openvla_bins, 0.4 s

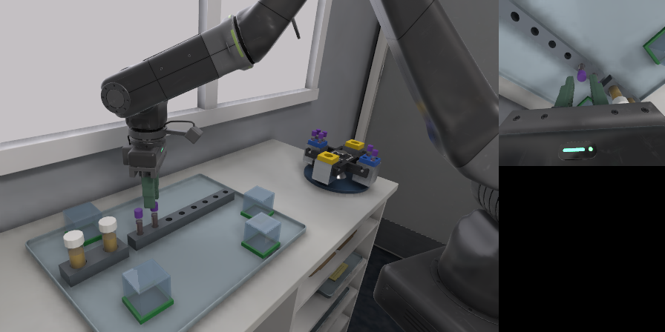R -198 64 647, -8 91 42, 6 42 -90, 25. Base. Camera 1264, 8 -90 -42

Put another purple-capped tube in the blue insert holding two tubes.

127 137 133 128 128 128 58 128 128 128
